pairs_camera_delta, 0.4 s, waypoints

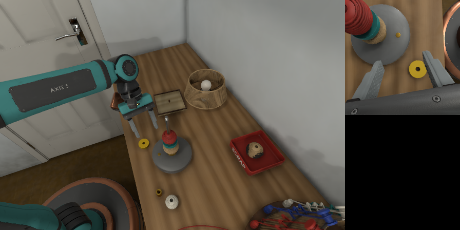R -94 52 656, 29 87 39, -87 42 -27, 63. Camera 1441, -7 -65 -76

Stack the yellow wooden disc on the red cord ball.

position x=-27 y=+45 z=+66 rotation rx=+0.2 ry=-0.3 rz=+0.2
